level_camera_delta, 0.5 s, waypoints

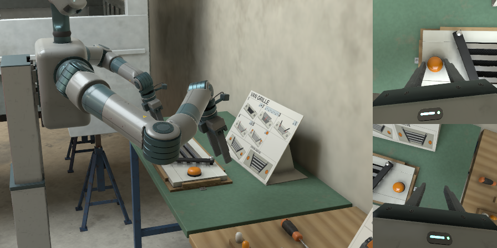R 125 659 1626, 31 94 15, 43 0 -90, 61. L -124 772 2254, 29 94 15, 46 0 -89, 61. Base. Camera 816, 0 32 95, 100 1 0

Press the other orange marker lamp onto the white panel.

R500500500 L497419504500499499514 B500500500
